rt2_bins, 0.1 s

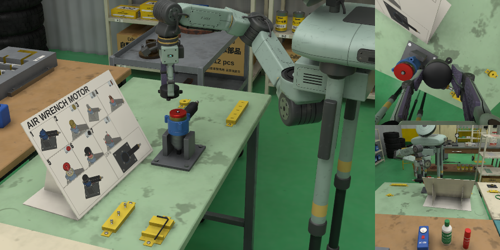R 643 75 207, 1 -1 -100, 61 -79 1, 61. Base. Camera -219 1513 905, 43 -78 -45, -88 -48 -1

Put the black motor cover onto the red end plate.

0 115 141 130 128 127 140 152 128 128 128
